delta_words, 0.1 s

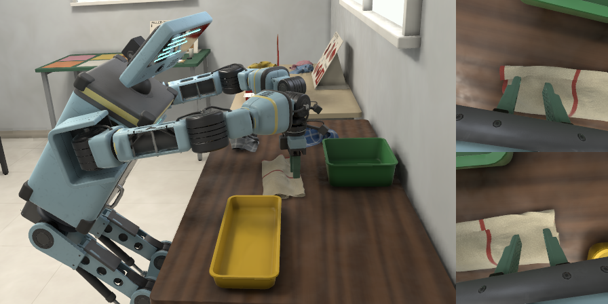R 168 580 1339, 0 100 1, 4 1 -100, 36. L 184 578 1527, 0 100 1, -15 1 -99, 36. Base. Camera 645, -2 35 93, 100 6 0

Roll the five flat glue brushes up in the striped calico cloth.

R right 5 down 2 near 6 cw 7 L right 2 down 6 near 7 ccw 1
